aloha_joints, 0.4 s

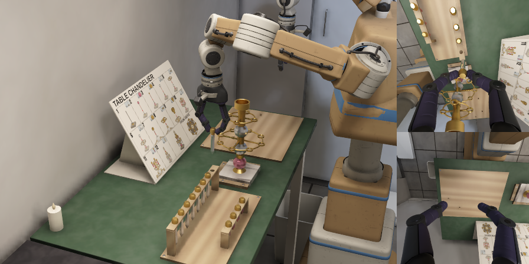R joints 134 33 -122 120 -67 28 82, 340 -249 264, 0 0 -100, -1 100 0, 60, tips 0 -39 146, 0 38 147. L joints 117 31 -118 94 -72 24 -36, 423 260 221, -1 -6 -100, 99 -13 0, 12, tips 0 14 146, 0 -15 146. Torso joints 598. Base. Camera -62 1595 934, 33 -83 -45, -93 -37 0
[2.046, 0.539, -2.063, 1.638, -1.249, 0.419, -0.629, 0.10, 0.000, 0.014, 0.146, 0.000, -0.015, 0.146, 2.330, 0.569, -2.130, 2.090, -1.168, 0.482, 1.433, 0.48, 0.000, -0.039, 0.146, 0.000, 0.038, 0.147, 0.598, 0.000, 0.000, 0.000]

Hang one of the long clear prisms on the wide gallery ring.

[2.054, 0.335, -2.113, 1.452, -1.218, 0.546, -1.067, 0.00, 0.000, 0.004, 0.142, 0.000, 0.001, 0.139, 2.331, 0.570, -2.130, 2.092, -1.168, 0.482, 1.434, 0.48, 0.000, -0.040, 0.146, 0.000, 0.038, 0.147, 0.598, 0.000, 0.000, 0.000]
